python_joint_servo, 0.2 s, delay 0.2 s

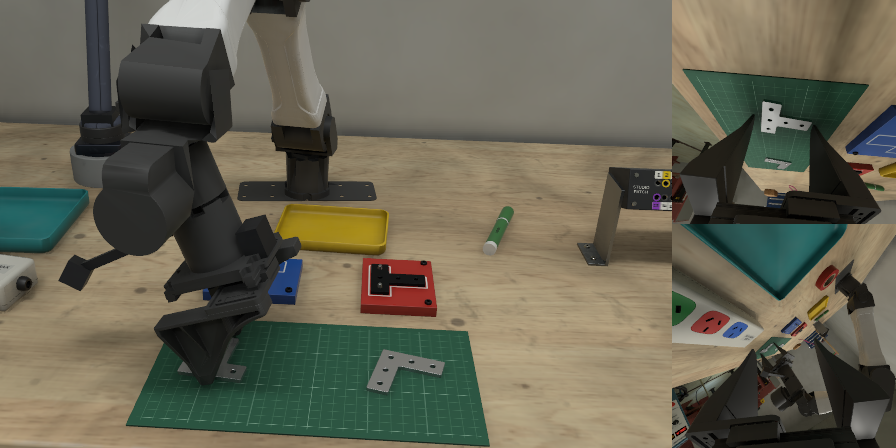R joints 20 -7 126 36 38 -23, 275 -88 929, -3 83 -56, -81 30 50, 75. L joints 15 34 84 63 111 91, 461 210 835, 9 35 -93, -97 25 0, 73. Camera 998 285 1231, -89 6 -44, 5 100 2
right.servo_j([0.358, -0.121, 2.195, 0.637, 0.666, -0.400])
right.gripper.move(0.075)
left.servo_j([0.269, 0.587, 1.467, 1.096, 1.938, 1.593])
left.gripper.move(0.073)

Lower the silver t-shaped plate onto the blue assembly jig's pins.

left.servo_j([0.269, 0.587, 1.465, 1.100, 1.938, 1.590])
left.gripper.move(0.054)
